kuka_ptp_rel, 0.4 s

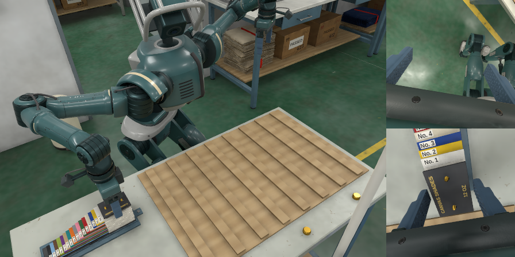R joints 78 137 -73 129 -78 91 -67, 138 -512 888, 0 -1 -100, -87 49 0, 66. L joints 171 83 -133 125 -61 115 -135, 273 359 1014, 0 1 -100, 1 -100 -1, 110. Torso joints 261. Base. Camera 615 -836 1570, -40 66 -63, 88 48 -6

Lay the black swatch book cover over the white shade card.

R: PTP_REL {A1 -0.22, A2 -0.12, A3 1.48, A4 -0.28, A5 0.94, A6 0.99, A7 0.07}
L: PTP_REL {A1 -0.03, A2 -0.06, A3 -0.01, A4 0.01, A5 0.01, A6 -0.06, A7 0.02}
